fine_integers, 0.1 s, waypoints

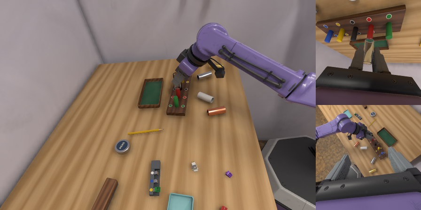R 513 -253 416, 40 55 -73, 79 -61 -2, 94. L 656 -70 110, 46 -37 -81, 62 78 0, 24. Camera 681 490 512, 9 -73 -67, -99 3 -17
51330,-25258,41555,-23767,-11526,-9189,9400,65645,-7047,11017,8357,23921,-2757,2424

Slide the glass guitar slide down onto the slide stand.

51318,-25250,41567,-23767,-11526,-9190,9400,65736,-7184,10947,8361,23917,-2757,1707
